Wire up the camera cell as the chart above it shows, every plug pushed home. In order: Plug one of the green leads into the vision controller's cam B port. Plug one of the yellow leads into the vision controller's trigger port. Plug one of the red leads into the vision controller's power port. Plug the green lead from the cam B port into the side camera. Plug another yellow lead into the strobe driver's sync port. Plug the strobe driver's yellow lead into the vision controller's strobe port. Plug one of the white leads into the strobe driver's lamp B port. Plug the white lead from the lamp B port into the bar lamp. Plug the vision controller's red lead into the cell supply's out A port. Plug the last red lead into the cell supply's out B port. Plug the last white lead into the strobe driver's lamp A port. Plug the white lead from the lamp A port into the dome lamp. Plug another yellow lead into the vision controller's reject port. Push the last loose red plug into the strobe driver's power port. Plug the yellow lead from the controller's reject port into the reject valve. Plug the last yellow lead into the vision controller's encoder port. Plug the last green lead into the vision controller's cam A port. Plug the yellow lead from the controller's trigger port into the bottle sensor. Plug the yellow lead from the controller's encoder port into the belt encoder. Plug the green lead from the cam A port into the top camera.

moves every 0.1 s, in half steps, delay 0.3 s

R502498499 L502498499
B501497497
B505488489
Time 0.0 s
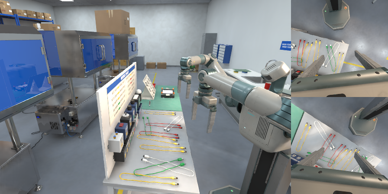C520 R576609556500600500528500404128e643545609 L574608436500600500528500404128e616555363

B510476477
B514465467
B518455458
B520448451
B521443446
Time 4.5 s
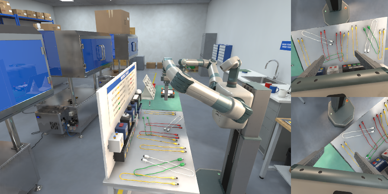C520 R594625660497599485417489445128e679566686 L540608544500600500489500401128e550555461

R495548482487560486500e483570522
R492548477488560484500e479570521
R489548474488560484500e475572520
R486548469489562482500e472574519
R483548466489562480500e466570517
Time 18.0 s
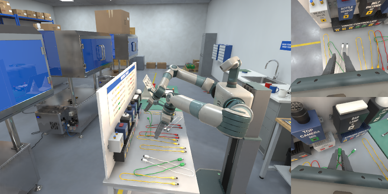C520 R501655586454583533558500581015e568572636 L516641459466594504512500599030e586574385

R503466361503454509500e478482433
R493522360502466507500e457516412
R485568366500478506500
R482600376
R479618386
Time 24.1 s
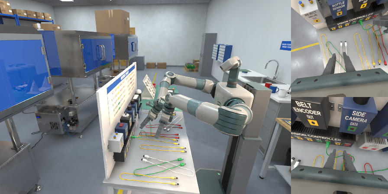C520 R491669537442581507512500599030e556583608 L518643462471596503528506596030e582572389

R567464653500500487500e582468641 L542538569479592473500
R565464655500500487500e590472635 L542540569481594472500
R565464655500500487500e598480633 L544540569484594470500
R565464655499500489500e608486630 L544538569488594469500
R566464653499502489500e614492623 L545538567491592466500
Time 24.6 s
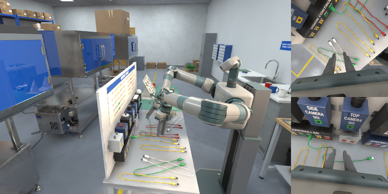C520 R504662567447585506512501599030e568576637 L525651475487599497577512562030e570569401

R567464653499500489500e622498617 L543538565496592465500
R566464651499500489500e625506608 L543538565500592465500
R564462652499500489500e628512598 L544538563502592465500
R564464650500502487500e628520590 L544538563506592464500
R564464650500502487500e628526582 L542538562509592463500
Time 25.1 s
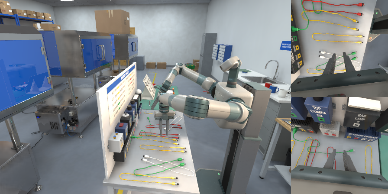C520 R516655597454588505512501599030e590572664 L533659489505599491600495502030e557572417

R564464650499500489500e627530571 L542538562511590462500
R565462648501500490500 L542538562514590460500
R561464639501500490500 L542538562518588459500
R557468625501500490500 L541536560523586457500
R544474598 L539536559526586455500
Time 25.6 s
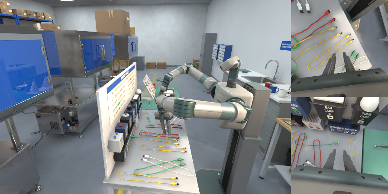C520 R528648628460592504512501599030e617576683 L541667502523596485577473442030e547580432

R532480570 L539536559528584456500
R518488539501502496500 L539538559532582455500e478576581
Re506500502 L539536557534580456500e483578578
L536536554536574456500e488580576
L533532549535566460500e492576571
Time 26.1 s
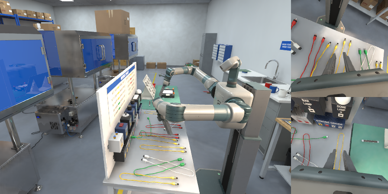C520 R538642650465594504512501599030e636583691 L548673513538590480527469409030e541595447

R503498497500500500500 L526526539528552469500
L519518527521536477500
L512508516512522487500
hold
hold
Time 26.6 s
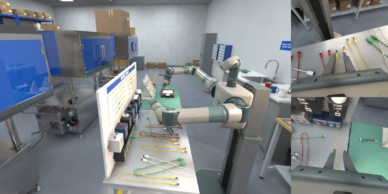C520 R539642654466594504513500599030e637583691 L555681525554581476468493406030e538609460

hold
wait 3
R503496497 L501500496
R502496494 L502500494
hold
hold
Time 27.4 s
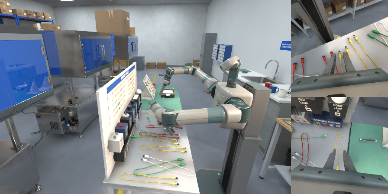C520 R539642654466594504512500599030e637584691 L557683527556579475459500409030e538612463

hold
hold
L507510496
L514522494
L521546492
L528560490
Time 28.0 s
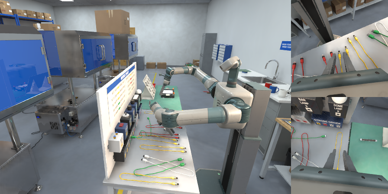C520 R539641654466594504512500599030e637583691 L557683527556579475459500409030e538612463

L524562490
L516550494
L507530496
hold
L502506499
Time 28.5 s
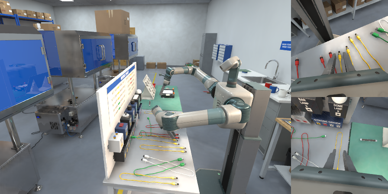C520 R539641654466594504512500599030e637583691 L560691526556579474459500409030e539618462

hold
hold
hold
L501498498500498500470
hold
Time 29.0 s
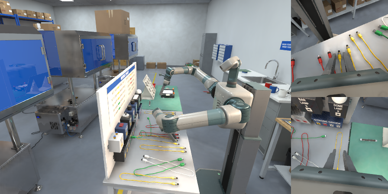C520 R539641654466594504512500599030e637583691 L561695526556579475459500409030e539621462

hold
hold
L502498499
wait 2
L502484499
L501466498e497476503
L499432498499498504500e494452498
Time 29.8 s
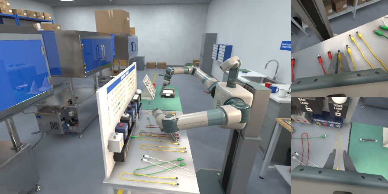C520 R539641654466594504512500599030e637583691 L561695526556579475459500409012e539621462

L496406499496492507500e493432494
L489400503489480516500
L479408506483466524500
L468426509475450534500
L459438513472436544500
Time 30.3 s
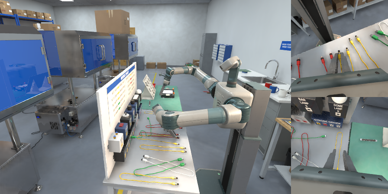C520 R539642654466594504512500599030e637583691 L560685526555580475462498408012e539614461

L454444516471428550500
L451446517472422552500e508404507
L449446518477418551500e512406503
L447446518481416551500e515404505
L447448516485414550500
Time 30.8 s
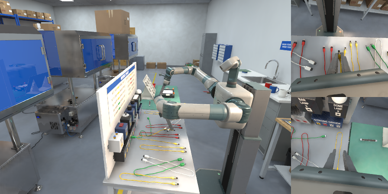C520 R539641654466594504512500599030e637583691 L553671528541589479502476403012e538597460

L445448515489412551500
L445448515494412548500
L445446515497410547500
L445446515501410546500
L445444515505410545500e528424504
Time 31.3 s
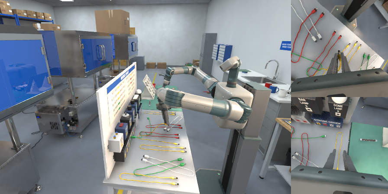C520 R539641654466594504512500599030e637583691 L542661532519597485563476426012e541578460

L445444515510410543500
L444444513515410542500
L444444513519410541500
L445444511524410540500
L444442513528410540500e530442503
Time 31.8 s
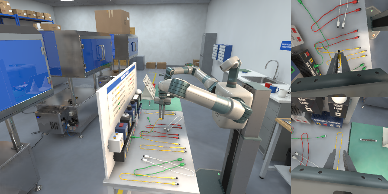C520 R539641654466594504512500599030e637583691 L531651536495599491598503479012e547563460

L445442511533410537500
L447442511535412535500
L447442511540414535500
L447442509544416534500
L447442509549418533500
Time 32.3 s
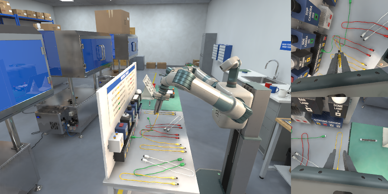C520 R539641654466594504512500599030e637583691 L519640539472596498587526542012e553551460

L446446505551420532500e520472497
L449458497552424528500e514480494
L450484477547436524500
L455514455541450518500
L459552426530466513500
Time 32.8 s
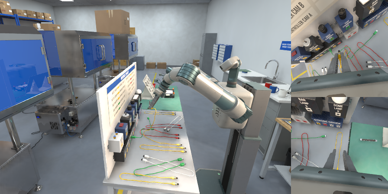C520 R539641654466594504512500599030e637583691 L509630541452588504548522585012e557544459

L464582404521478508500
L468604390511488505500e478568419
L473614386e481572417
L478618385e478600406
L478618385e480616396
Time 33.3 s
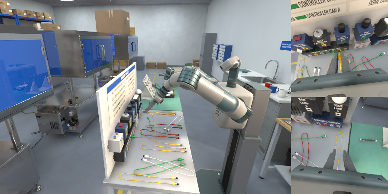C520 R539641654466594504512500599030e637583691 L499636529440579508514501599012e557547449

L476620383e487636388
L474620382e498632393
L468618388e504624407
L460610403e509620421
L448594430e500602456
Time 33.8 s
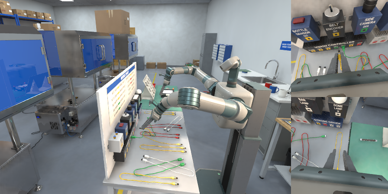C520 R539641654466594504512500599030e637583691 L493660507439579508512500599012e553566429

L436574456e494574484
L437550479
L448532493
L467516499
hold
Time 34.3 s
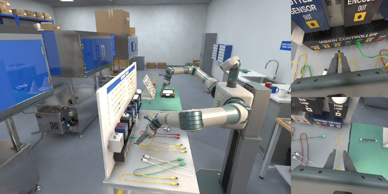C520 R539641653466594504512500599030e637583691 L485679492439579508512500599012e554588415

hold
L501500498
hold
hold
hold
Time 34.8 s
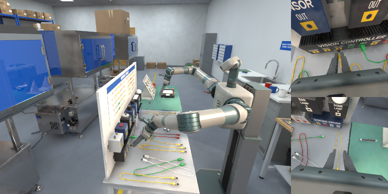C520 R539641654466594504512500599030e637584691 L478683491439579508512500599012e552592417

hold
L498498499
L493498502499498502500
L489498503
L487500502
L485498500
L484498499
L481498501
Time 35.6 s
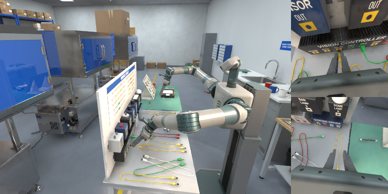C520 R539641654466594504512500599030e637584691 L477683492439579507512500599012e551592418

L477498500
L475498501e491500518
L477498501e494496513
L477498500
L484498499
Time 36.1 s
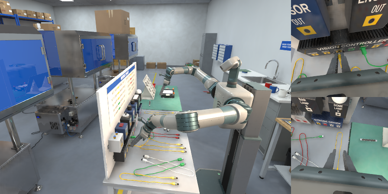C520 R539641654466594504512500599030e637584691 L474683492439579507512500599012e551592420

L492498498
L499498498
L503498497
L505498497
hold
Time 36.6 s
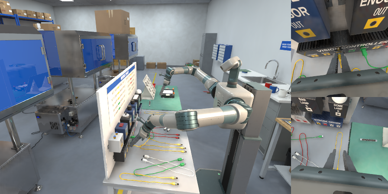C520 R539641654466594504512500599030e637584691 L473683492440580507511500599012e550591421

hold
hold
hold
hold
L505496497500500500518
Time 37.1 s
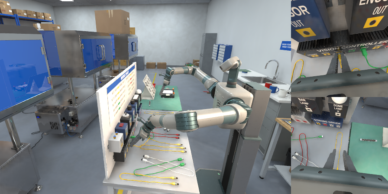C520 R539641654466594504513500599030e637584691 L473683492438579507511500599012e550592420

hold
hold
hold
hold
hold
R503500497502496499500 L505492497
